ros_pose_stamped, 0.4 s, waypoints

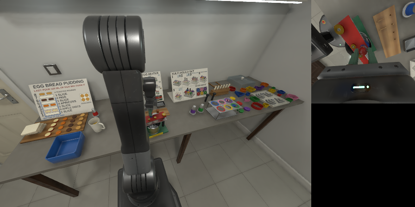R 415 -126 171, 0 0 -100, 94 -34 0, 27. Base. Camera -87 -23 685, 74 -20 -65, -27 -96 0
pose: {position: {x: 0.4145, y: -0.1262, z: 0.1712}, orientation: {x: -0.819, y: -0.574, z: 0.000, w: 0.001}}
gripper: {position: 0.0269}
base: {forward: 0.0000, left: 0.0000, turn_left: 0.000}

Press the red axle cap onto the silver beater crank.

pose: {position: {x: 0.4140, y: -0.1254, z: 0.1764}, orientation: {x: -0.819, y: -0.574, z: 0.000, w: 0.001}}
gripper: {position: 0.0360}
base: {forward: 0.0000, left: 0.0004, turn_left: 0.000}
